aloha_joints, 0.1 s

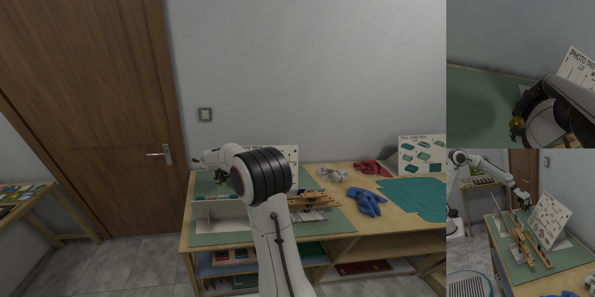R joints -17 27 99 -60 46 75, 712 99 103, 1 1 -100, 81 -58 0, 18, tips 21 43 176, 34 83 178, 8 82 177, -14 58 82, -31 59 74. Torso joints 527. Base. Camera 32 149 775, 84 -8 -53, -9 -100 0
[-0.289, 0.472, 1.727, -1.048, 0.800, 1.305, 0.13, 0.021, 0.043, 0.176, 0.034, 0.083, 0.178, 0.008, 0.082, 0.177, -0.014, 0.058, 0.082, -0.031, 0.059, 0.074, 0.527, 0.000, 0.000, 0.000]

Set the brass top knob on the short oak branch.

[-0.223, 0.386, 1.814, -1.042, 0.796, 1.278, 0.03, 0.023, 0.061, 0.171, 0.032, 0.074, 0.175, 0.008, 0.075, 0.174, -0.015, 0.060, 0.080, -0.030, 0.059, 0.073, 0.527, 0.000, 0.000, 0.000]
